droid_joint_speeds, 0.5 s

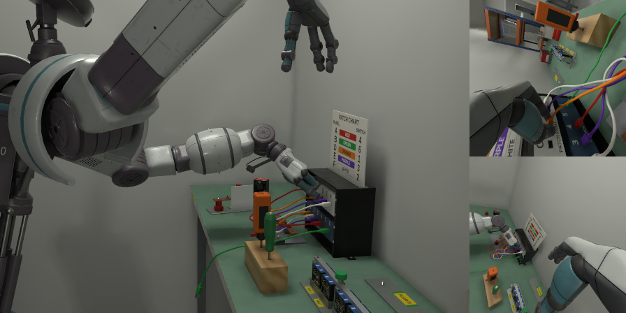R joints 20 122 22 123 108 -66 43, 499 -333 1457, 0 0 -100, 100 0 0, 119, tips 21 -14 152, 30 130 154, 6 130 155. L joints 73 12 -50 63 95 -61 -109, 862 -134 1044, 55 -45 -71, 55 83 -11, 0, tips 23 -43 153, 25 -72 155, 9 -56 78. Torso joints 542. Base. Camera -442 -1000 1470, 72 67 -19, 69 -73 2

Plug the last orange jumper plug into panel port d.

[0.00, 0.00, 0.00, 0.00, 0.00, 0.00, 0.00, 0.00, 0.000, 0.000, 0.000, 0.000, 0.000, 0.000, 0.000, 0.000, 0.000, -0.01, 0.02, 0.00, 0.04, -0.01, -0.01, -0.01, 0.99, -0.003, 0.032, 0.009, -0.002, -0.029, 0.009, 0.000, 0.000, 0.000, 0.000, 0.000, 0.000, 0.000]
